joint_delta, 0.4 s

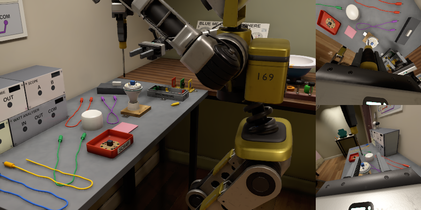R joints 67 78 -76 107 -7 43 -95, 447 -191 211, 30 95 -9, 95 -30 2, 46. L joints 128 -4 -105 58 -49 96 77, 446 -55 306, 1 0 -100, 30 -95 0, 31. Torso joints 337. Base. Camera -81 1010 496, 32 -87 -36, -94 -34 -1

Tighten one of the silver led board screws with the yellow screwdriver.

L499492508530504478524469 B500500500
